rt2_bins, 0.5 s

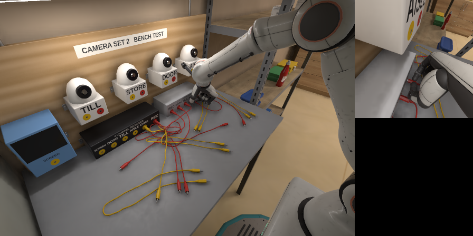R 734 -232 816, 36 14 -92, -2 -99 -16, 0, tips 24 53 154, 26 78 157, 9 65 88, -14 62 79, -31 60 71. Base. Camera 240 401 1344, 55 -55 -63, -71 -71 0

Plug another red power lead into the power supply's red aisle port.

0 134 129 128 127 127 128 255 128 128 128 128 128 128 128 128 128 128 128 128 128 128 128 128 128 128
